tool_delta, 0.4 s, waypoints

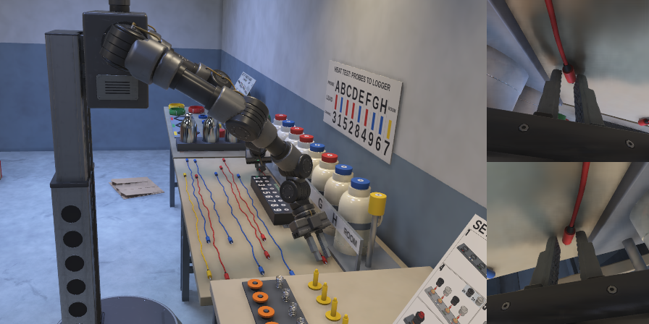R 265 680 1245, 39 75 -54, 88 -14 46, 21. L 111 680 2027, 16 75 64, -99 13 9, 17. Base. Camera 1460, 1 31 95, 100 -5 0

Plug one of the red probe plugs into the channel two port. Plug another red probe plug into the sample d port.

R506496498506500494495 L506504498494499505499 B500500500
